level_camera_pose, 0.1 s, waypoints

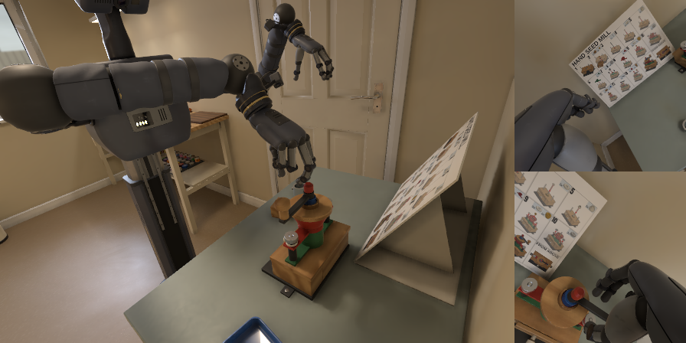R 40 231 450, -1 100 0, 74 1 -67, 34, tips 15 21 124, 24 71 125, 6 71 125, -10 40 66, -22 39 60. L 167 103 900, 0 100 0, -70 0 71, 96, tips 15 12 123, 21 -106 124, 4 -106 125, -13 -107 122, -28 -104 102. Camera 483, -6 43 90, 99 13 0
R510558363499600500574501433034t500500500i500500500m500500500r500500500l500500500 L542526475500600500430500571096t500500500i500500500m500500500r500500500l500500500

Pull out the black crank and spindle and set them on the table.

R514563359500600500575500434029t500502500r500500499l500500501
